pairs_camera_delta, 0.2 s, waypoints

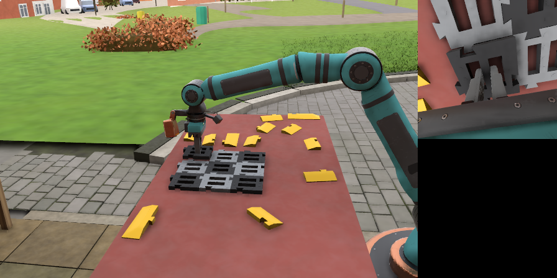R -40 43 1463, 4 93 37, -16 37 -92, 13. Base. Camera 1407, -4 -93 -37

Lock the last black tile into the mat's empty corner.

position x=-1 y=+0 z=+0 rotation rx=+1.7 ry=+0.0 rz=+1.1 grip=-13
